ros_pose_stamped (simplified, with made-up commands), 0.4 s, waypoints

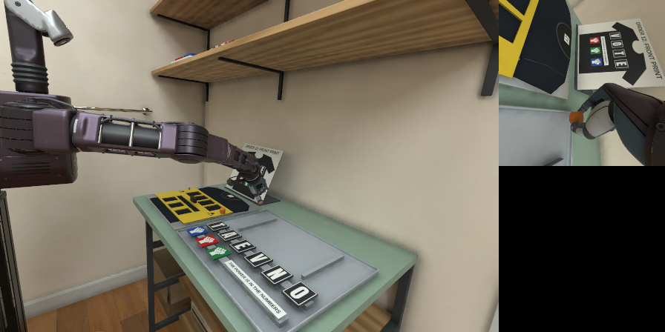R 704 -98 863, 34 -23 -91, 56 83 0, 7, tips 12 25 104, 13 53 105, 6 37 57, -8 34 51, -17 34 46. Camera 180 -808 1186, 53 82 -21, 84 -53 6
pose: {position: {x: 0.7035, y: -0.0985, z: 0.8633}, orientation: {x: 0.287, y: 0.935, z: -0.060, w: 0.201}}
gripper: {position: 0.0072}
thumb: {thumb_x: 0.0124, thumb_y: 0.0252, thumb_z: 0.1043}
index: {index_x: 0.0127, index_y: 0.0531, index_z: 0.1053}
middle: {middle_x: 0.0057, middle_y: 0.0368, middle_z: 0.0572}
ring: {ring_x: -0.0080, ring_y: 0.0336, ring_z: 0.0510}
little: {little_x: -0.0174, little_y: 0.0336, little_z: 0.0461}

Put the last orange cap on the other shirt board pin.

pose: {position: {x: 0.6650, y: -0.0080, z: 0.8733}, orientation: {x: 0.213, y: 0.954, z: -0.045, w: 0.205}}
gripper: {position: 0.0000}
thumb: {thumb_x: 0.0133, thumb_y: 0.0347, thumb_z: 0.1016}
index: {index_x: 0.0141, index_y: 0.0435, index_z: 0.1024}
middle: {middle_x: 0.0058, middle_y: 0.0368, middle_z: 0.0538}
ring: {ring_x: -0.0080, ring_y: 0.0345, ring_z: 0.0482}
little: {little_x: -0.0175, little_y: 0.0335, little_z: 0.0433}
